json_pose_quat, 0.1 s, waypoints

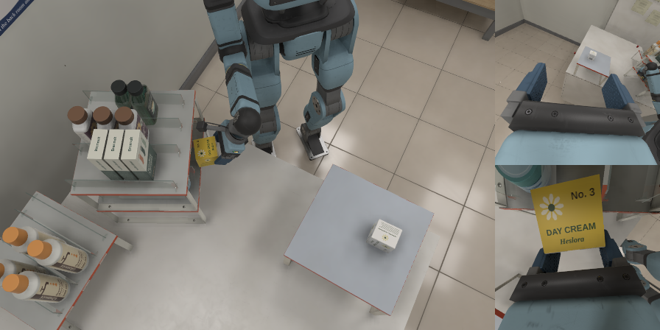R 401 -389 218, -5 -55 -83, -100 9 0, 66. L 363 482 579, 84 -50 -19, -50 -86 8, 94. Camera 912 -374 1296, -38 5 -92, 27 96 -6
{"right": {"position": [0.401, -0.389, 0.218], "rotation": [0.214, 0.645, -0.707, 0.197], "gripper": 0.066}, "left": {"position": [0.363, 0.482, 0.579], "rotation": [0.192, 0.751, -0.176, 0.606], "gripper": 0.094}}

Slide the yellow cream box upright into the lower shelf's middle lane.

{"right": {"position": [0.398, -0.409, 0.205], "rotation": [0.227, 0.602, -0.742, 0.186], "gripper": 0.061}}
